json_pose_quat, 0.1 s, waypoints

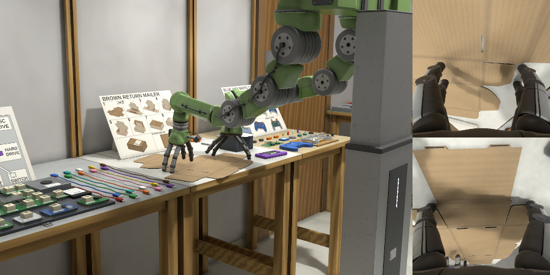R 630 -164 13, -8 23 -97, -97 -24 3, 126, tips 18 -87 140, 18 85 141, -18 101 131, -18 -101 131. L 667 112 24, 17 -8 -98, -23 97 -12, 126, tips 18 75 146, 18 -74 147, -18 -74 147, -18 74 147. Base. Camera -755 1527 500, 66 -73 -18, -74 -67 0
{"right": {"position": [0.630, -0.164, 0.013], "rotation": [0.063, -0.781, 0.613, 0.103], "gripper": 0.126, "thumb": [0.018, -0.087, 0.140], "index": [0.018, 0.085, 0.141], "middle": [-0.018, 0.101, 0.131], "ring": [-0.018, -0.101, 0.131]}, "left": {"position": [0.667, 0.112, 0.024], "rotation": [0.078, -0.119, 0.989, -0.051], "gripper": 0.126, "thumb": [0.018, 0.075, 0.146], "index": [0.018, -0.074, 0.147], "middle": [-0.018, -0.074, 0.147], "ring": [-0.018, 0.074, 0.147]}, "base": [0.000, 0.000, 0.000]}

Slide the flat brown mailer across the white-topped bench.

{"right": {"position": [0.592, -0.158, 0.012], "rotation": [0.061, -0.779, 0.616, 0.105], "thumb": [0.018, -0.086, 0.141], "index": [0.018, 0.086, 0.141], "middle": [-0.018, 0.100, 0.131], "ring": [-0.018, -0.100, 0.131]}, "left": {"position": [0.632, 0.116, 0.024], "rotation": [0.077, -0.120, 0.988, -0.054], "thumb": [0.019, 0.073, 0.147]}}
